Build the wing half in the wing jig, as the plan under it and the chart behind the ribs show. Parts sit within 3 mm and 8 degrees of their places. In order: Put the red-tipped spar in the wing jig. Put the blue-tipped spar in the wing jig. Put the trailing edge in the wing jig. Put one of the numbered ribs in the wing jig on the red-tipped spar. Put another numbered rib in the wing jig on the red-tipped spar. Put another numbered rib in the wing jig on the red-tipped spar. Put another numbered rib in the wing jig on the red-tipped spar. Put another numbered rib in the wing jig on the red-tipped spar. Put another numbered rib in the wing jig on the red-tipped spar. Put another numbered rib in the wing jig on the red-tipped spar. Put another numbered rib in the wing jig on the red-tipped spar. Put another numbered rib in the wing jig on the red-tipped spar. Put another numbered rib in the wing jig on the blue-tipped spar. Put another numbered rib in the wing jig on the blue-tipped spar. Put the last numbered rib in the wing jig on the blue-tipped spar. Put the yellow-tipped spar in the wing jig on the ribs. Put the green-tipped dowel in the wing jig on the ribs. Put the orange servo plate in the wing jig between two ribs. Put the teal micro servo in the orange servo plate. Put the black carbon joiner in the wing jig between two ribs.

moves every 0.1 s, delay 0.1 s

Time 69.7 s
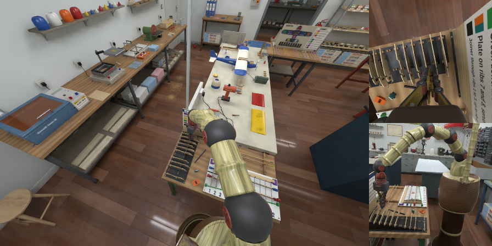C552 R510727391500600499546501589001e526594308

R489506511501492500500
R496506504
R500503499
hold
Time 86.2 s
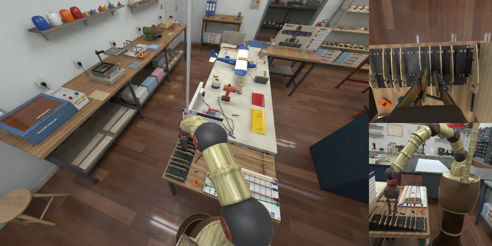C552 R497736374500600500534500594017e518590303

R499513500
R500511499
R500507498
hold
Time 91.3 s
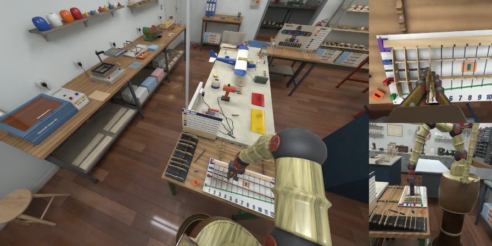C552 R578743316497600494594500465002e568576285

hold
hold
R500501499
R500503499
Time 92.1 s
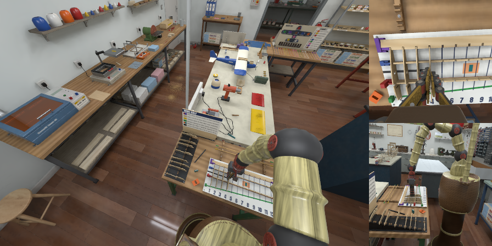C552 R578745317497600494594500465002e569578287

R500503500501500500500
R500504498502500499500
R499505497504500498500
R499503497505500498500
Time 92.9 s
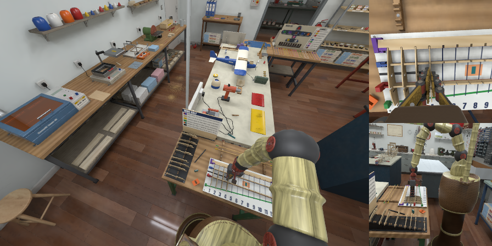C552 R578748317500600499594500465002e569579287

R500500499500500500511
hold
hold
hold
hold
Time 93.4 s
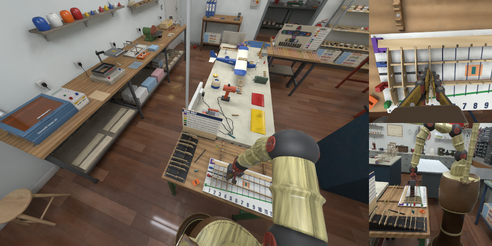C552 R578748317500600499594500466008e568579287

hold
hold
hold
R500494499
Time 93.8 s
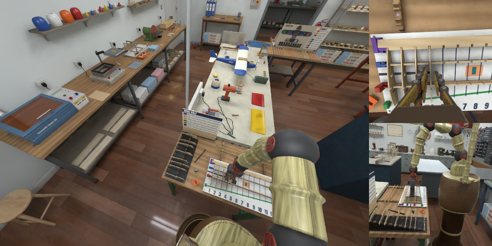C552 R578749316500600499594500466017e568579287

R500488499
R498478500501499500500
R495471500500497500500
R486473503500493500500
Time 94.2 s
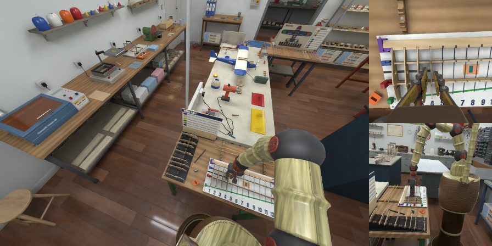C552 R577743317500600500594500467017e567576284

R476481506500489500500
R467490508500485500500
R462496510500482500500
R461498510500481500500
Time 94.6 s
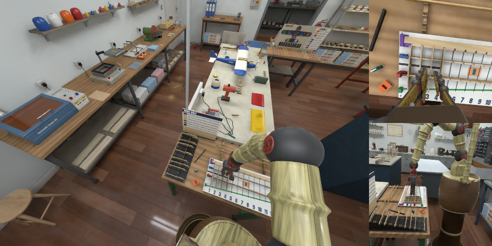C552 R567736320500600500599500484017e560570282

R461498510500481501500
R462497509500481501500
R462497509500481501500
R461498510500481501500
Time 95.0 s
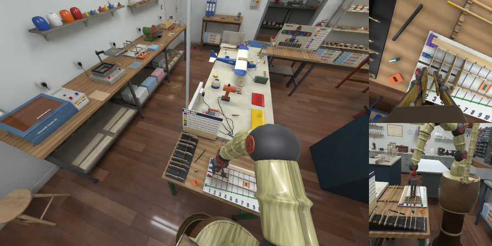C552 R551736325501600499599499512017e549570284

R460498510500481501500
R461498510501481501500
R462497510501482501500
R462497509500482501500
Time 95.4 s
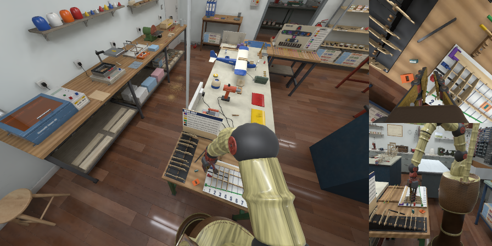C552 R535736330501600500592500538017e539571286

R461497510500481501500
R461498510500481501500
R461497510500481501500
R462497510501481501500
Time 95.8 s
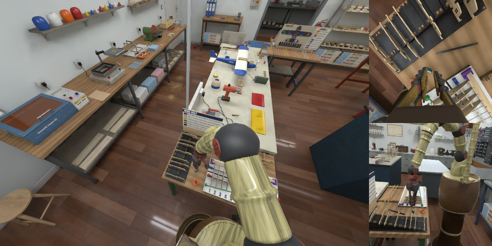C552 R518735334500600499579500562017e529572287

R462497510501482501500
R462498509500482500500
R461497510500481500500
R461498510500481501500
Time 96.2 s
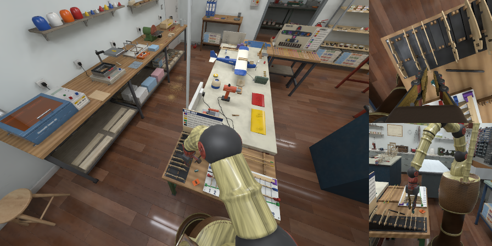C552 R502735339501600499559500581017e520575288

R463499509500482501500
R470503508501485501500
R478507505501489501500
R488510501500494501500
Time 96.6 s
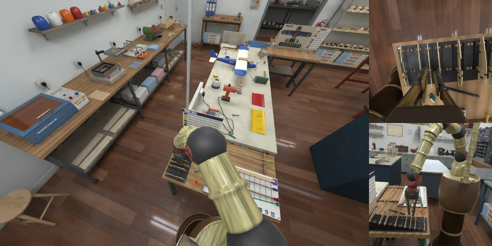C552 R489736343501600499538500592017e512578289

R496508500
R500505499
R500500499501500500500
hold
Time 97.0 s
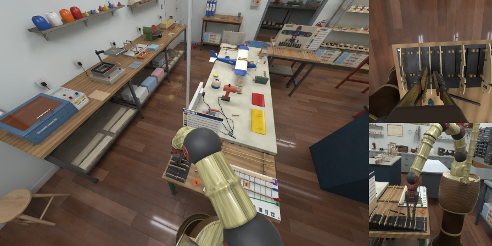C552 R486740344500600499535501594017e510582291

hold
R501502498
R501506499
R501511498
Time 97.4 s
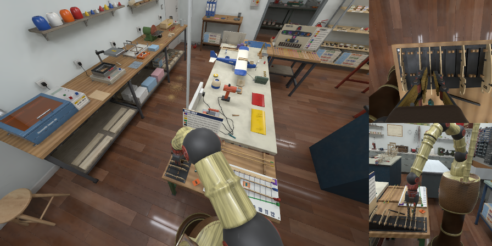C552 R486741344500600500535500594017e509582291

R500513498
R501511497
R500506499
hold
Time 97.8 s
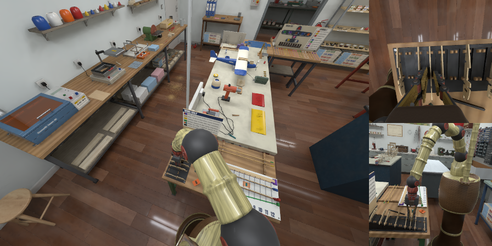C552 R486746344500600499535500594017e509586293

hold
R500498498500500500483
hold
hold
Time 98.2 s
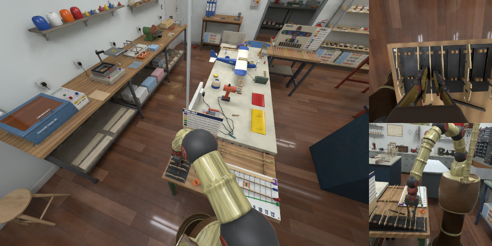C552 R486746344500600499535501594017e508587294

hold
R501498499
hold
hold
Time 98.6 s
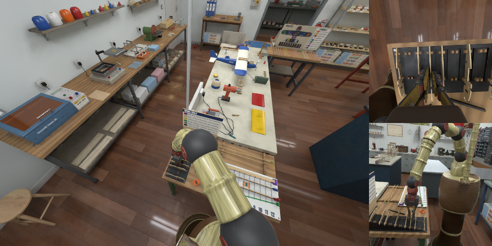C552 R486746344500600499535501594005e509587294

hold
hold
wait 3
R500492498
R500486498
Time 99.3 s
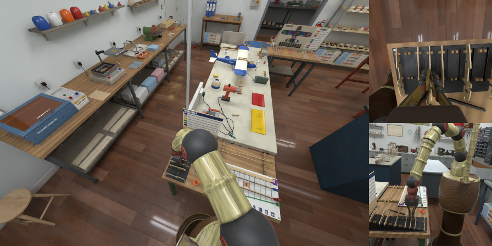C552 R486746344500600499535500594002e509587294

R500482499
R502480498
R507476497500503500500
R514474495500506500500
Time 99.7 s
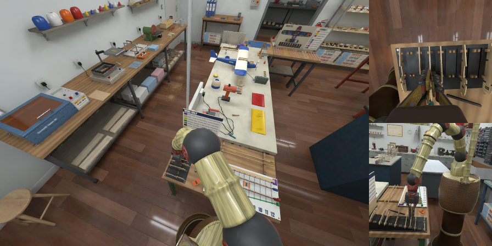C552 R487739343500600500535500594002e511580290

R526481491499511500500
R536491488499515500500
R541498487499518500500
R542499487499519500500
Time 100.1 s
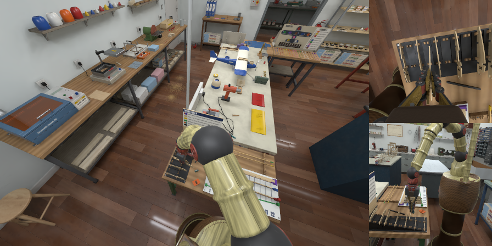C552 R496733341500600499548501588002e516575288

R542500487499519500500
R542500486499518499500
R543500486499518499500
R543499486499519499500
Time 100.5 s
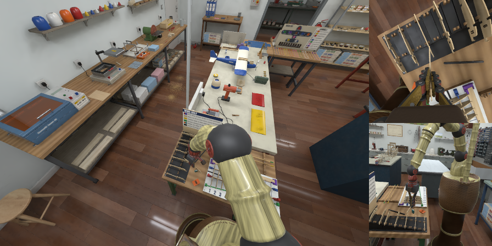C552 R513734336499600498570503571002e526573287

R543500486499519499500
R542500486499518499500
R542499487500518499500
R542499486499519499500
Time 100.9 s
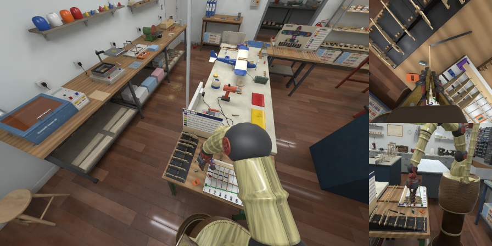C552 R531734330498600497587503550002e537571287

R543500486499519499500
R543500486499519499500
R543500486499518499500
R542499486499518499500
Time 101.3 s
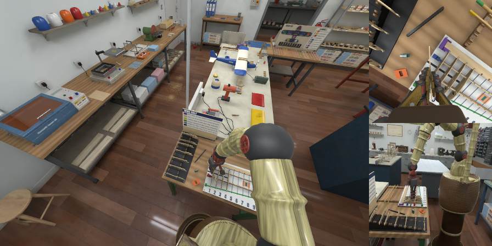C552 R548735325498600496597503524002e548570285

R542500486499519498500
R542500487499519498500
R543500487498518499500
R543500487498518499500
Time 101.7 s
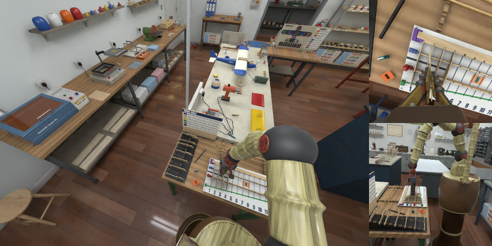C552 R566736320497600495600502497002e559570283

R541501487499518498500
R537503487499516498500
R527508490499512499500
R517513494499508499500
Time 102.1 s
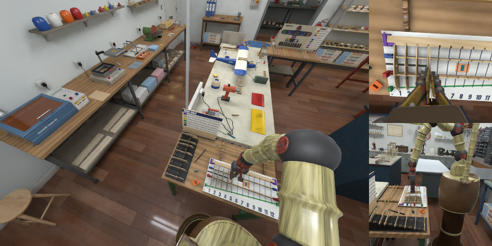C552 R582737315497600494596501472002e570571281

R508513498
R502509499
R500504498
hold
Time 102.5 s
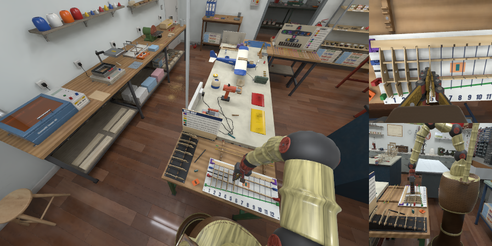C552 R587742313497600493594500465002e573575283

hold
hold
R500501500
R500503500
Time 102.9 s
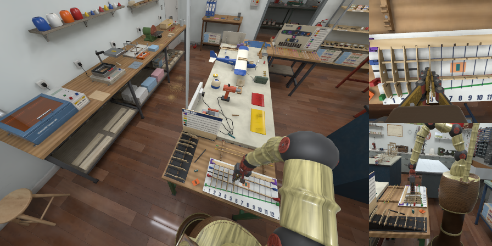C552 R587743313497600493594500465002e574576283

R500504500
R500504499501500500500
R500504499
R501503499
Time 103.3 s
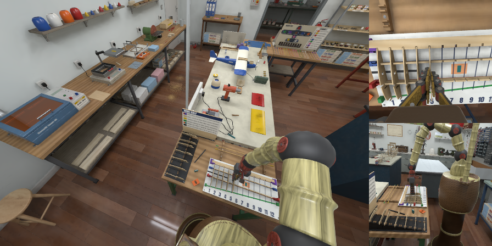C552 R587745314497600493594500465002e574577284

R501503499501500500500
R500504498502500499500
R499505497504500498500
R499504497505500498500
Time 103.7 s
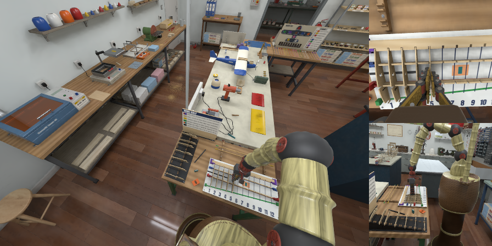C552 R587747314498600495594500465002e575579285

hold
hold
hold
R500500499500500500511
hold
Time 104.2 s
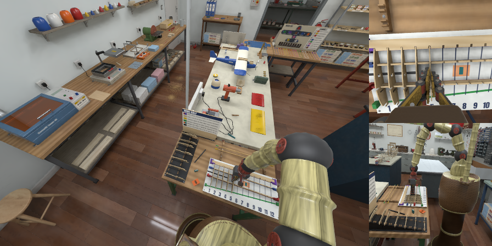C552 R587748314500600499594500465002e574579284

hold
hold
hold
hold
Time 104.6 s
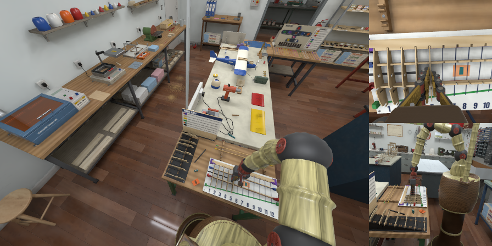C552 R587749313500600499594500465013e574579284

hold
hold
hold
hold
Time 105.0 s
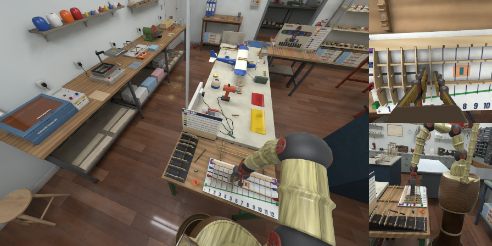C552 R587748313500600499594500465017e574579284

hold
R501494499
R500488499
R498478500500499500500
R495471502500497500500
